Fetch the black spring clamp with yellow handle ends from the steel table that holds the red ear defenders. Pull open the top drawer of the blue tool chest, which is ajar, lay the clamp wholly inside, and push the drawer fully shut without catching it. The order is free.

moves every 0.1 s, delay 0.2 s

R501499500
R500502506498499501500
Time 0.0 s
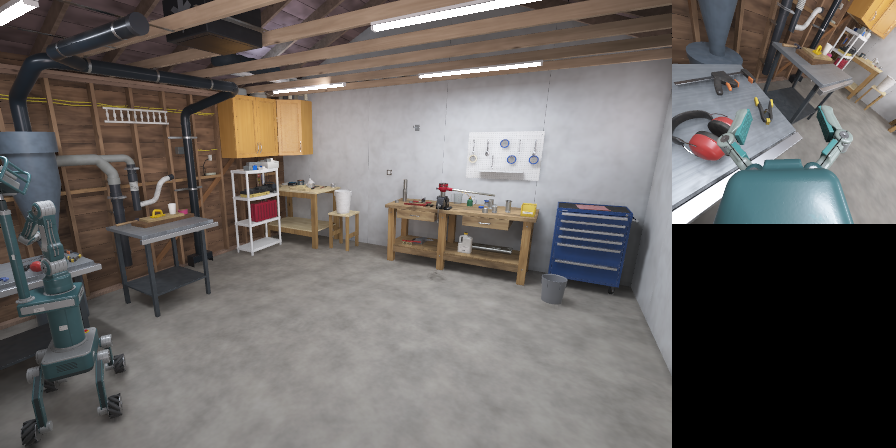C515 R000668840475507597587457526070

R499507516495498502500
R498513529492498504500
R495519538489497505500
R494523544486496505500
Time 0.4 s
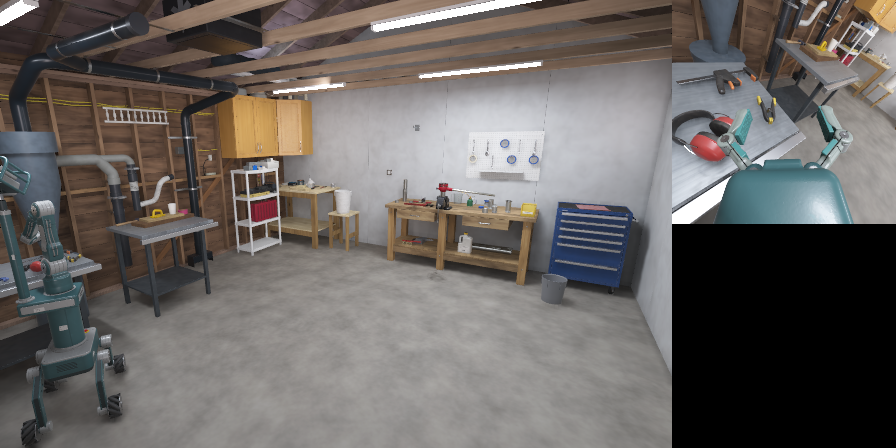C515 R000670845473511596587460529070

R494525546484496505500
R495527546484497504500
R495530544483497503500
R495532543483497503500
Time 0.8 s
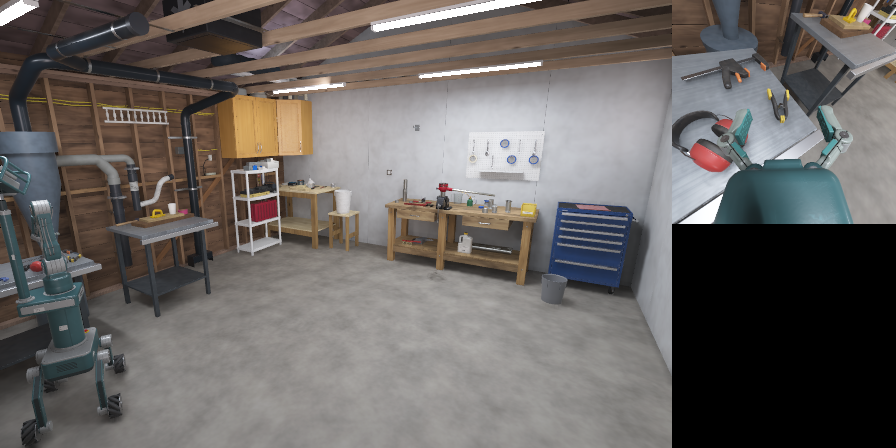C515 R000681864467529590587473540070

R495533542483497502500
R495534541483497501500
R495535540484498500500
R495536539484499500500
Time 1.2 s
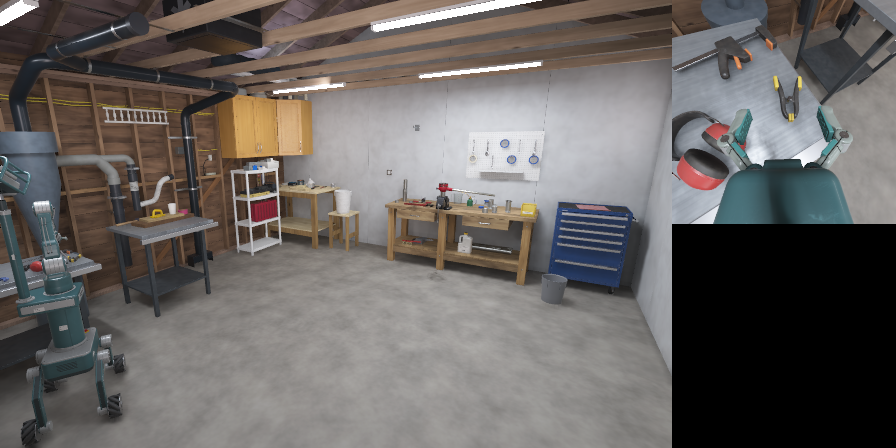C515 R000696882463549579586487549070

R495537538484499499500
R496536536486499499500
R496533533488498499500
R496527526490498499500
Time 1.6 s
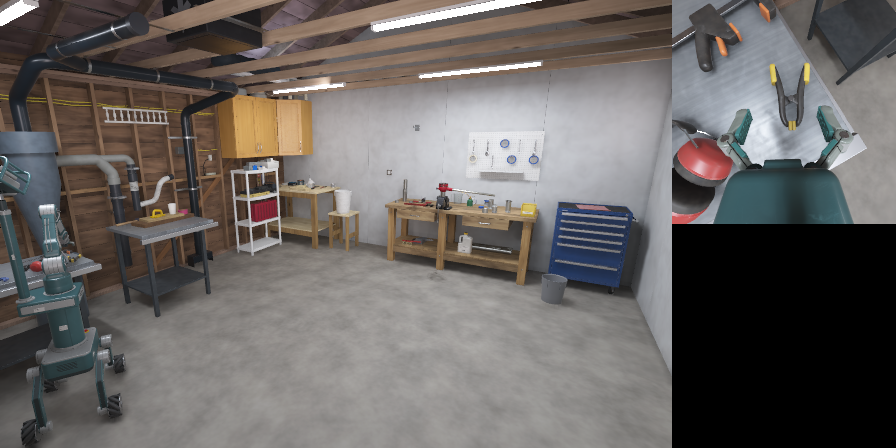C515 R000712899462567564585498552070

R497518518493498499500
R499509510
R500502504499500500500
hold
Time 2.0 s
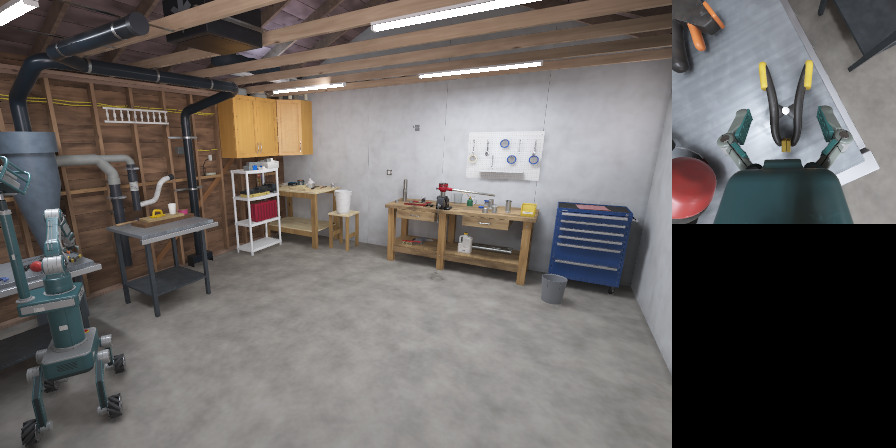C515 R000723909462575554584503554070

hold
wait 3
R502497499
hold
hold
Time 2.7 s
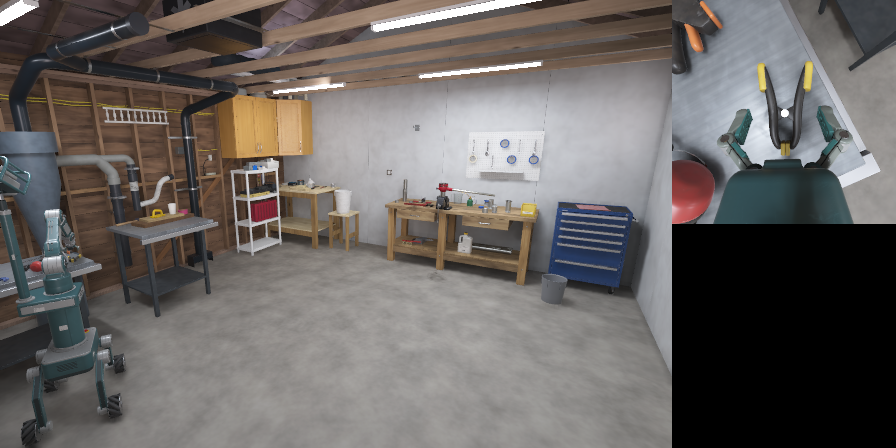C515 R000723910462575554584503554070

R501499499
R501506498499500500500
R501514496498499499500
R501523495497499498500
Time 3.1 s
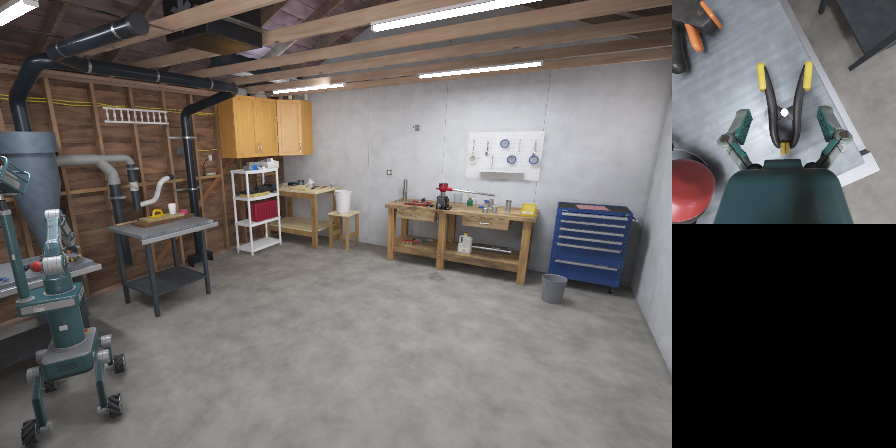C515 R000723910462575554584503554070

R501527494497500498500
R501526496497500498500
R501521498
R501515500498500499500
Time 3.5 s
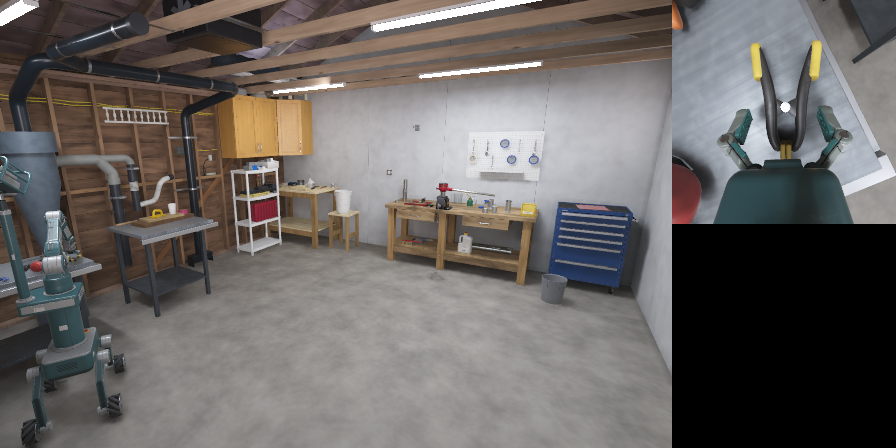C515 R000734908464579550584503555070

R502510500
R502504499
hold
hold
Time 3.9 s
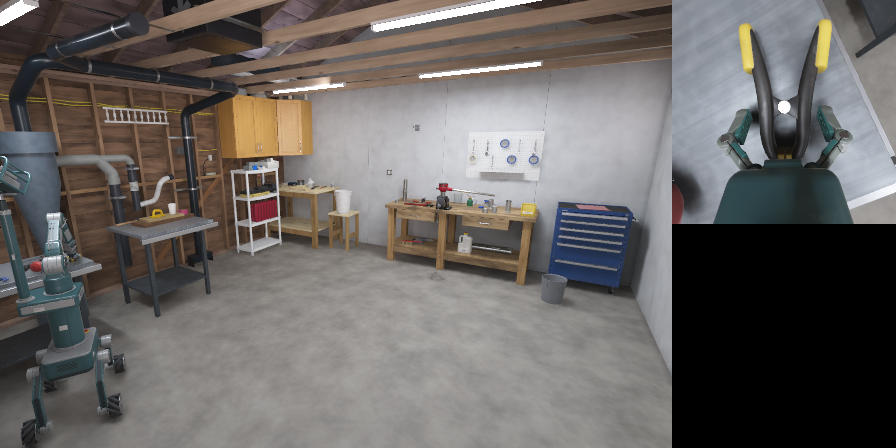C515 R000741908465580548584504555070

R501499500500500500475
hold
hold
hold
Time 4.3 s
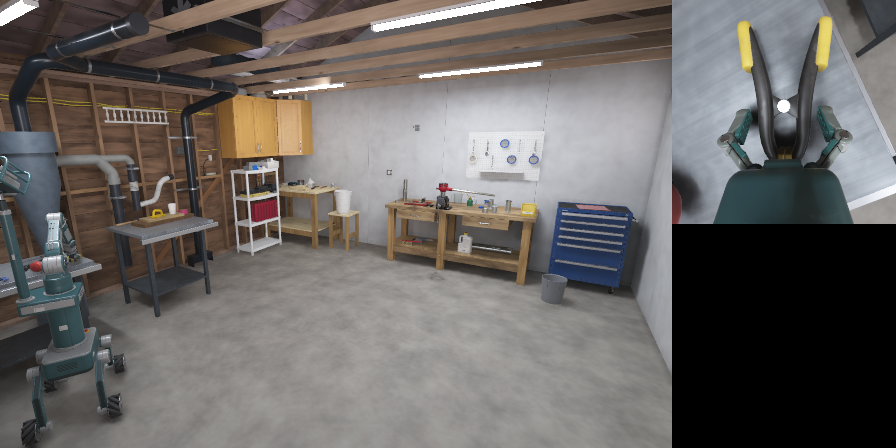C515 R000741908465580548584503555068

hold
hold
R501497499
R501487499
R501473500501500501500
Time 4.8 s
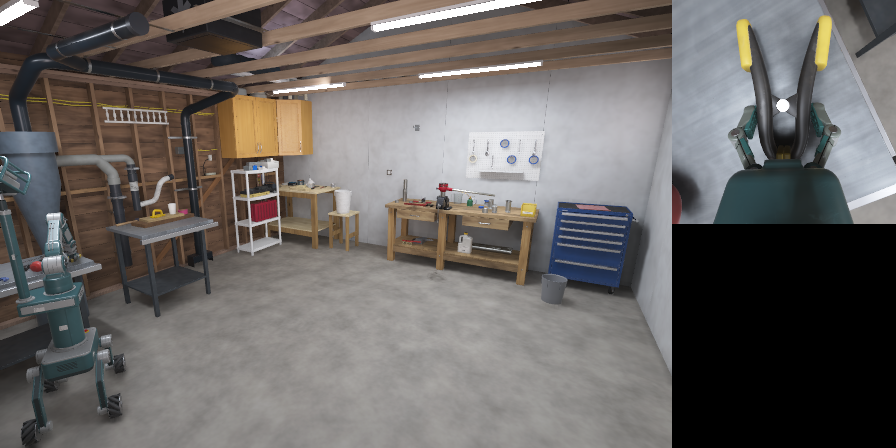C515 R000741908465580548584503555057

R501458500503500502500
R501449498506500504500
R500446491508500505500
R500450482508500505500
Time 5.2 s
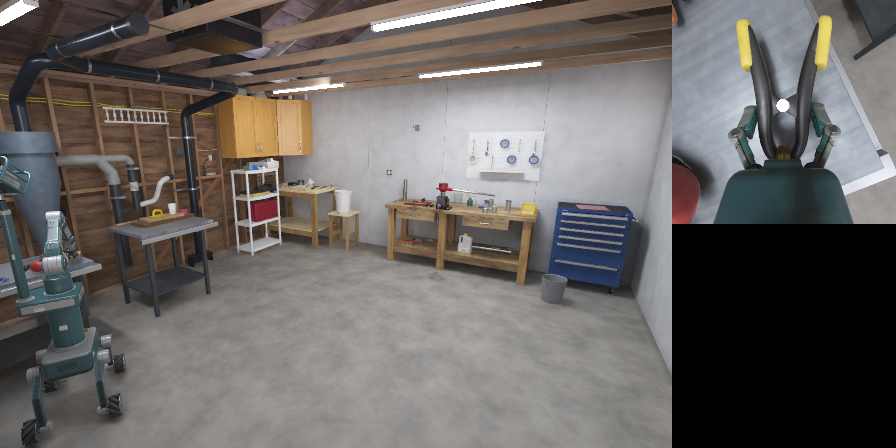C515 R000731908464579550584504555056

R500454471509501505500
R500459463509502505500
R499465462507503504500
R499470465505504503500
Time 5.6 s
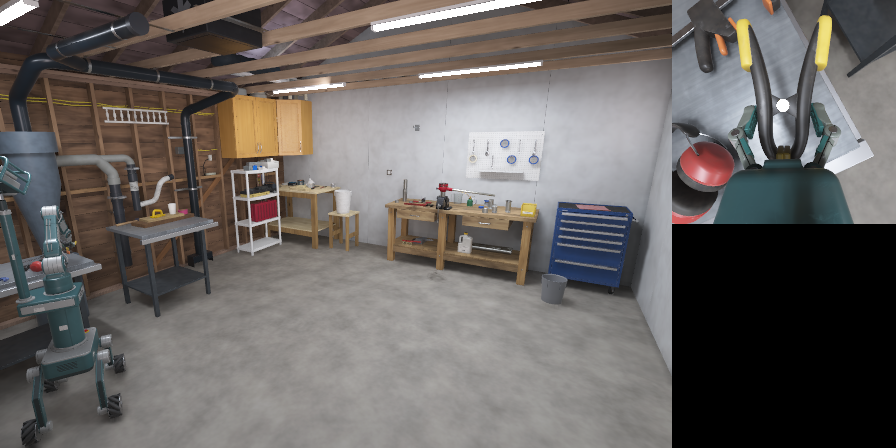C515 R000710900459570559584503554056

R500474467504505502500
R501477469502506500500
R500479469500506499500
R500479466499505499500
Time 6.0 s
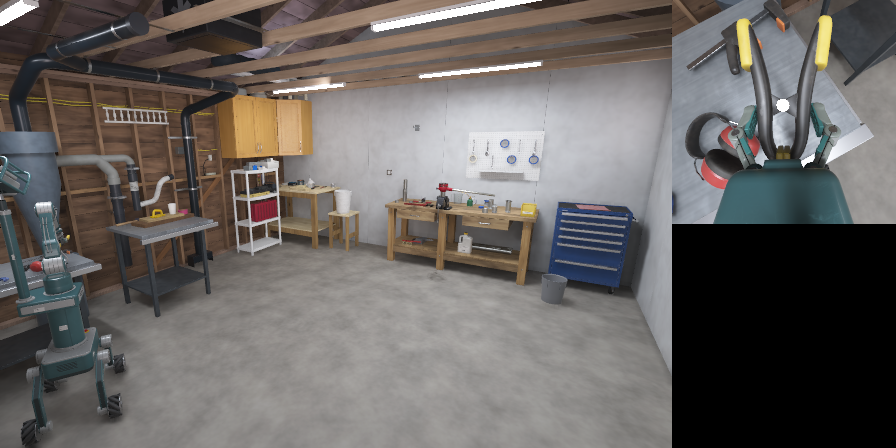C515 R000697885459561567586503550056

R501480463497504498500
R501484464496503497500
R500486464495501497500
R500486462492499496500
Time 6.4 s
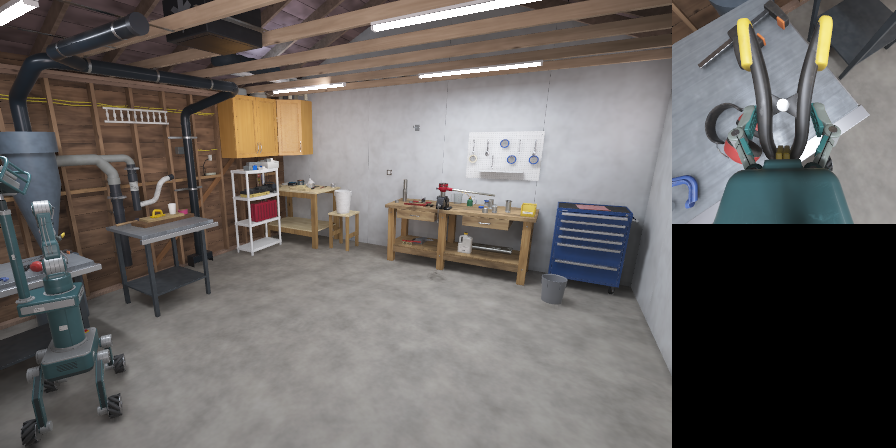C515 R000689872465563569590502544057

R500487461490496495500
R500491468491495495500
R500494479494495497500
R500496491497497499500
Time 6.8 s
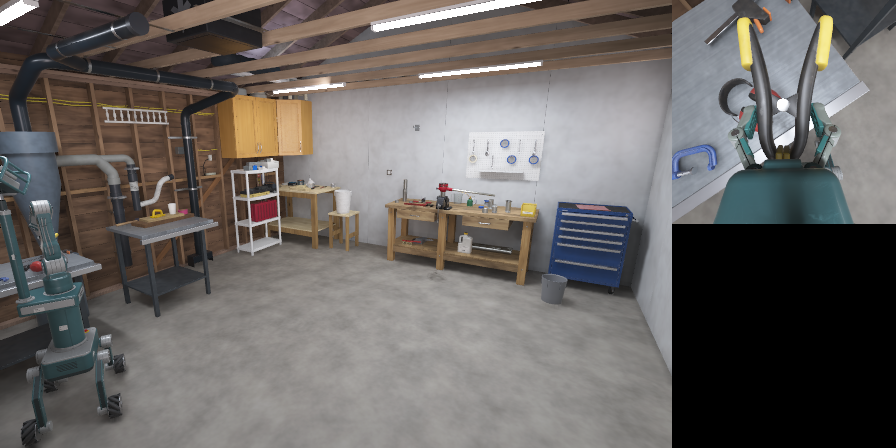C515 R000684856469572562589500545057

R501497497
hold
R502498500500500500500
hold
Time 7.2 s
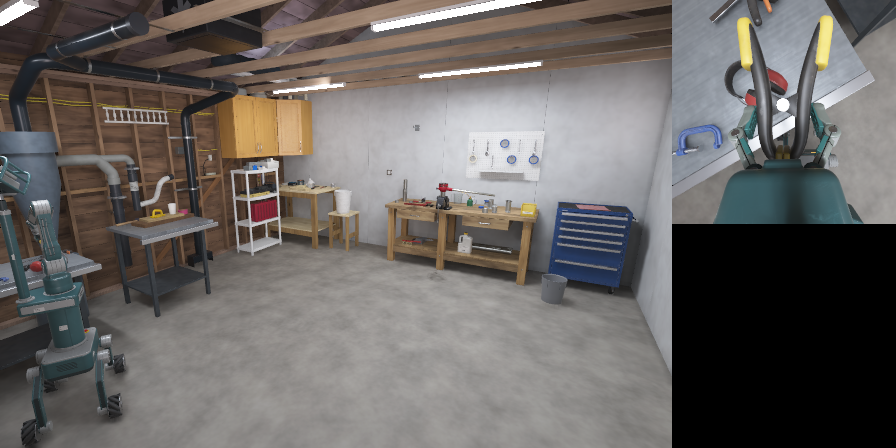C515 R000683850468576556587500549057

hold
R501498500
hold
hold
R502498501
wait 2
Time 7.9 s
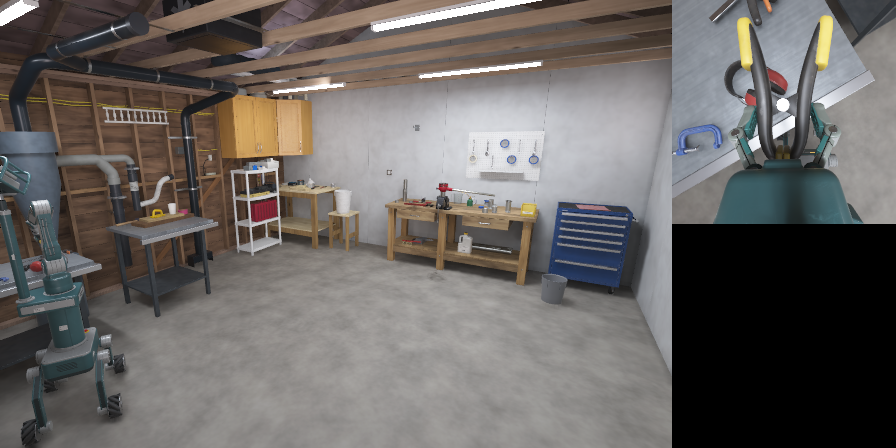C515 R000683850468576556587500549057

hold
B500499500
B499495499
B497488498
B495481497
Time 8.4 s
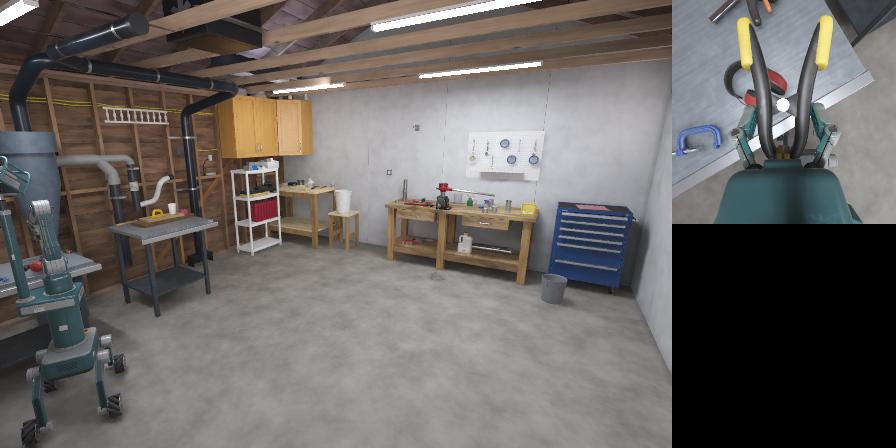C515 R000683850468576556587500549057

B493474497
B492468496
B491463495
B489458494
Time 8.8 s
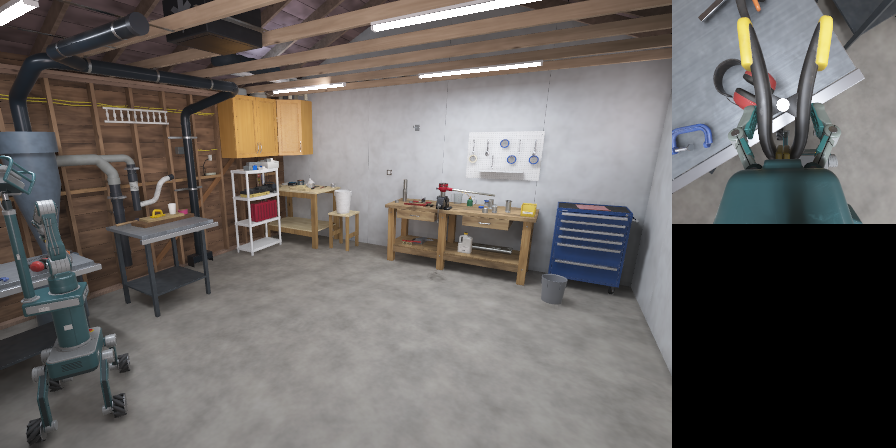C515 R000683853469576556588500548057

B488453493
B486448492
R501498500 B485444491
B484440491
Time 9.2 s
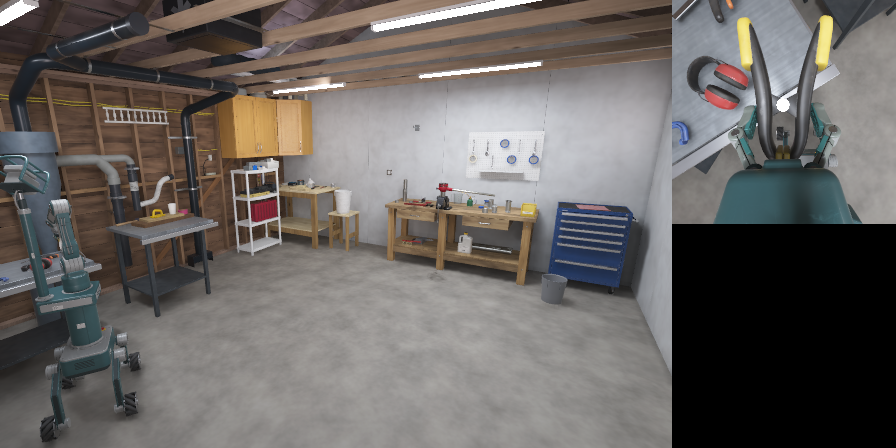C515 R003683860470576557589500546057

B484437491
B483434491
B482432490
B482430490
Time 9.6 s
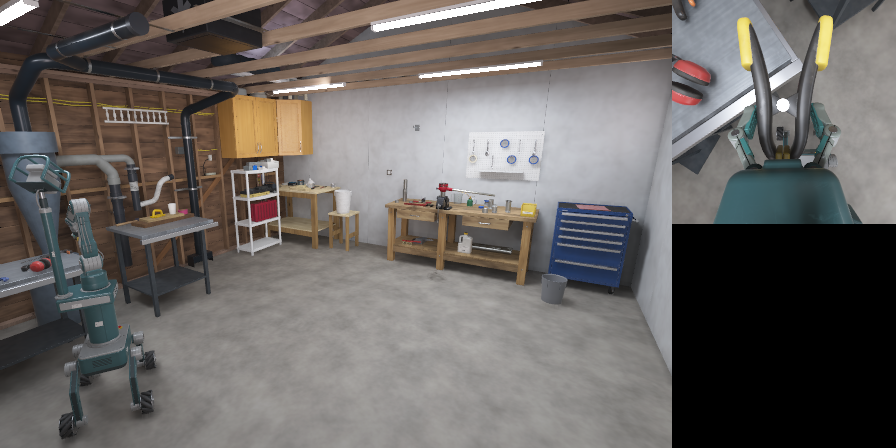C515 R032683868471576558590500544057

B482429489
B482428489
B481429490
B481430490
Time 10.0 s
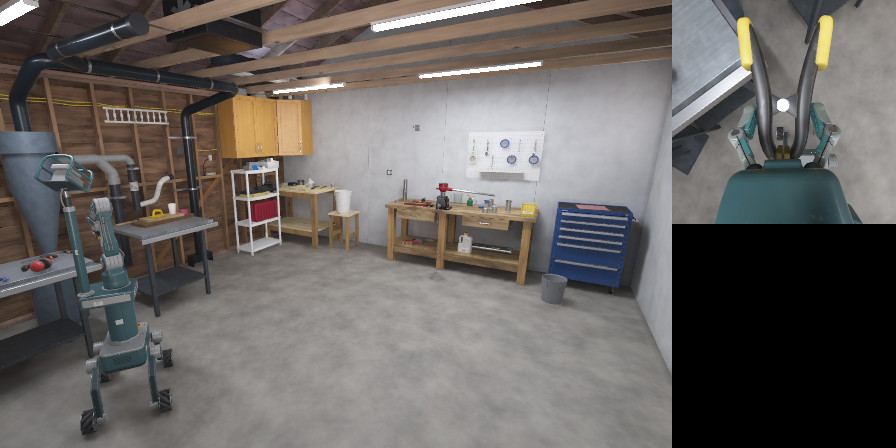C515 R066683877473576559591500541057

B482431490
B483433490
B483436490
B484439491
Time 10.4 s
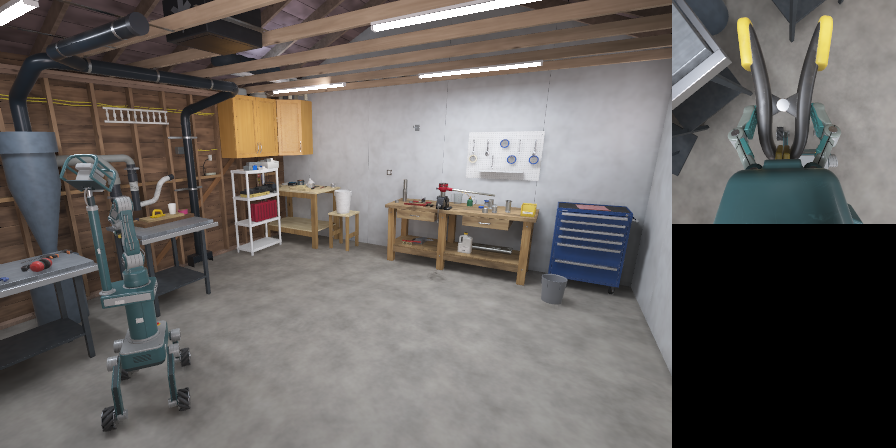C515 R099683884475576559592500539057

B485442492
B486446492
B487451493
B489457494
